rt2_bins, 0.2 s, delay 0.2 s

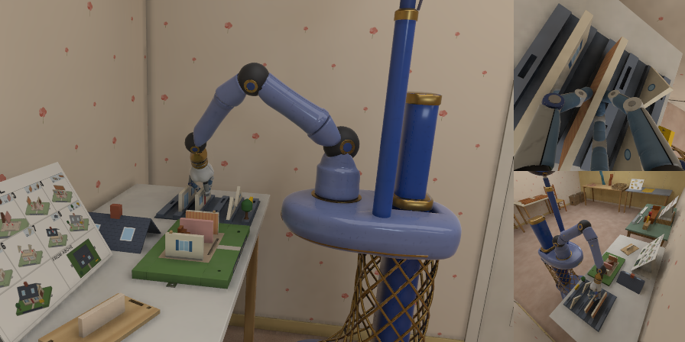R 540 -185 59, 0 -55 -84, -100 -1 1, 11, tips 0 -20 147, 7 5 148, -10 6 147. Base. Camera 157 1310 522, 12 -96 -24, -99 -14 5

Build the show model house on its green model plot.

0 127 130 138 128 128 128 237 128 137 122 119 123 120 137 122 119 128 128 128
